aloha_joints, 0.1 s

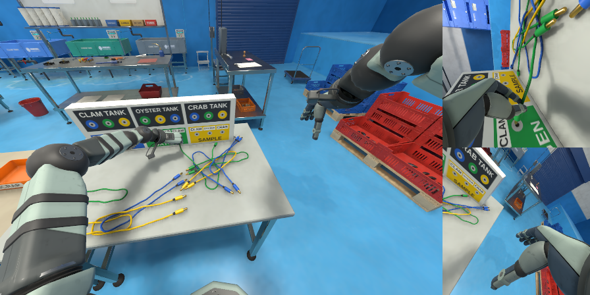R joints 153 30 57 88 71 -23 -35, 529 -204 1128, 0 0 -100, 100 0 0, 81, tips 13 -10 103, 18 89 104, 3 90 105, -11 90 102. L joints 113 36 23 62 -18 -28 -108, 699 297 873, 61 8 -79, -24 97 -9, 0, tips 13 -33 105, 14 -48 106, 5 -38 53, -9 -36 48. Torso joints 627. Base. Head 7 41. Camera 138 10 1367, 74 9 -66, 12 -99 0
[1.974, 0.630, 0.408, 1.077, -0.313, -0.487, -1.877, 0.00, 0.013, -0.033, 0.105, 0.014, -0.048, 0.106, 0.005, -0.038, 0.053, -0.009, -0.036, 0.048, 2.667, 0.531, 0.995, 1.536, 1.248, -0.394, -0.614, 1.00, 0.013, -0.010, 0.103, 0.018, 0.089, 0.104, 0.003, 0.090, 0.105, -0.011, 0.090, 0.102, 0.627, 0.000, 0.000, 0.000, 0.116, 0.723]

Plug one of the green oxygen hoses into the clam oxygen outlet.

[1.951, 0.624, 0.417, 1.045, -0.320, -0.500, -1.874, 0.00, 0.015, -0.057, 0.094, 0.018, -0.024, 0.094, 0.005, -0.038, 0.053, -0.009, -0.036, 0.047, 2.668, 0.532, 0.995, 1.537, 1.248, -0.394, -0.613, 1.00, 0.013, -0.010, 0.103, 0.018, 0.089, 0.104, 0.003, 0.090, 0.105, -0.011, 0.090, 0.102, 0.627, 0.000, 0.000, 0.000, 0.116, 0.723]
